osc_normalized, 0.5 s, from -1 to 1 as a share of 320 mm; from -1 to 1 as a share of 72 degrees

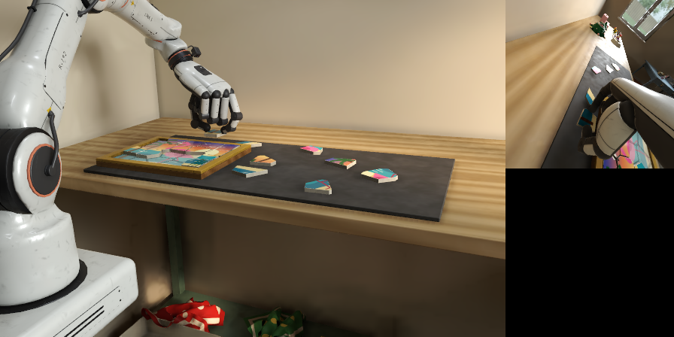R 691 3 35, 0 0 -100, -15 -99 0, 21, tips 24 37 155, 25 94 157, 9 64 90, -14 60 80, -31 59 72. Camera -385 -569 309, 88 38 -29, 39 -92 -3

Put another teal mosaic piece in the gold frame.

[-0.297, 0.162, 0.013, 0.000, -0.003, -0.006, 0.92, 0.000, 0.000, 0.000, 0.000, 0.000, 0.000, 0.000, -0.001, -0.003, 0.000, 0.000, 0.000, 0.000, 0.000, 0.000]
